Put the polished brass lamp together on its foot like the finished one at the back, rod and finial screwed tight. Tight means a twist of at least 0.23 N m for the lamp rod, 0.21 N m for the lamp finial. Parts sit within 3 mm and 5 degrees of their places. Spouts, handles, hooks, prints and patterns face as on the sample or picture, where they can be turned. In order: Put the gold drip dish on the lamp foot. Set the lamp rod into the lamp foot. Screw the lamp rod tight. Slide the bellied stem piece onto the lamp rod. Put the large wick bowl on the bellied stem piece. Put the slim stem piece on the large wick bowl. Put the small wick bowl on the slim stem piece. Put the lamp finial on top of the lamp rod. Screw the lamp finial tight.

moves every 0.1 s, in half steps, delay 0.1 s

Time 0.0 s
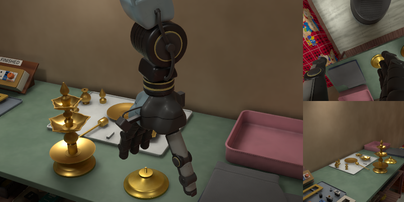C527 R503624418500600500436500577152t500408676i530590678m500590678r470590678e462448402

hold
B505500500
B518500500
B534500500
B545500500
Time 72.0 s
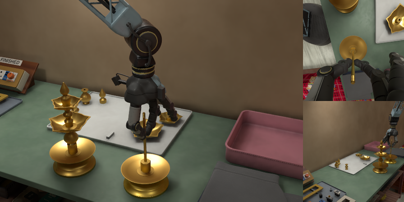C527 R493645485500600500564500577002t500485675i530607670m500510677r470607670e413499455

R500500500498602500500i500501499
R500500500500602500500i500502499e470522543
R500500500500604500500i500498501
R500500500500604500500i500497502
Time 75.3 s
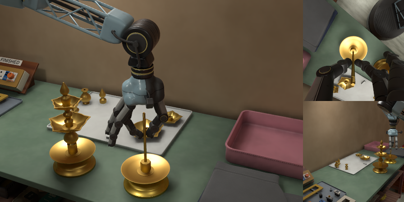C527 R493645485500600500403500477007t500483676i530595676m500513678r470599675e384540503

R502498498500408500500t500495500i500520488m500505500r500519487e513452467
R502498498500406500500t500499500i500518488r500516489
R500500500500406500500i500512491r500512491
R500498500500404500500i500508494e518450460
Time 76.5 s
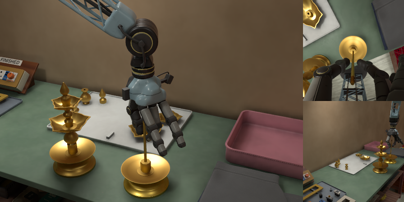C527 R493645485500600499567500426019t500478676i530624657m500520678r470622659e398511477

R502500500502396500500
R500498502500396500500e528472455
R500498502500398500500
R498500502500398500500
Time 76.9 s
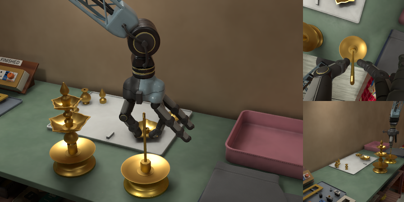C527 R493645485500600499600500499019t500478676i530624657m500520678r470622659e406503465

R500500500502398500500e528480458
R500498498502400500500
R498500500500400500500
R500500500500400500500
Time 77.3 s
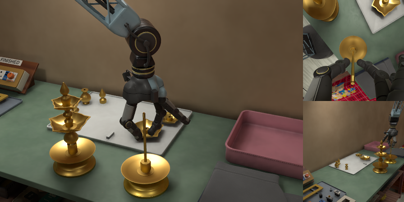C527 R493645485500600500581500559019t500478676i530624657m500520678r470622659e410500459

R500500500500398500500
R500498502500398500500e521490470
R498498500500400500500
R498500500500400500500
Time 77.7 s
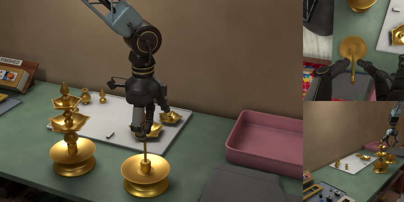C527 R493645485500600499521501598019t500478676i530624657m500520678r470622659e416497451

R498500498500400500500
R500500498502400500500e521494474
R498500500500402502500
R500500500500424500500
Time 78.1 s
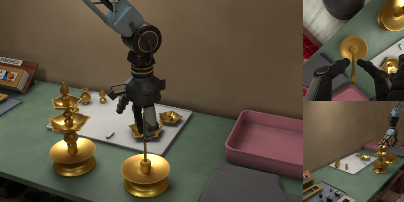C527 R493645485500600500444500583019t500478676i530624657m500520678r470622659e421495444

R500498500500462500500
hold
R500500500500500500500
hold
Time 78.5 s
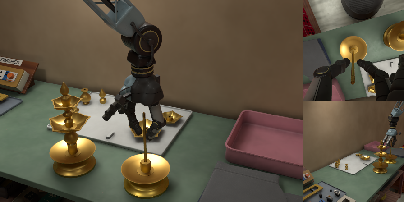C527 R493645485500600499425500566019t500478676i530624657m500520678r470622659e422495443

hold
R500498500500504500500t500504500m500497500r500503497
R500498502500506500500t500505500m500495500
R500498502500506500500t500505500
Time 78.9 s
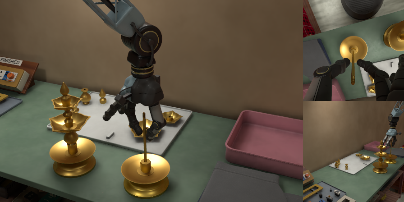C527 R493645485500600499425500567018t500478676i530624657m500520678r470622660e422495443

R500500500500506500500t500505500m500495500r500503497
R500500500500506500500t500505500m500495500
R498500500500510500500t500500499m500495500
R498498502500526500500t500499500m500495500
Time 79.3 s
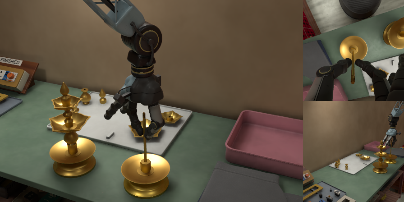C527 R493645485500600499429500570006t500484676i530624657m500513678r470621661e422495443

R500500502500546500500t500501500m500499500
R502500500500570500500t500510497i500497502m500491496r500502498
R500500500500588500500t500517493i500493506m500481490r500499501e481506526
R500500500500598500500t500521490i500492506m500474485r500495504
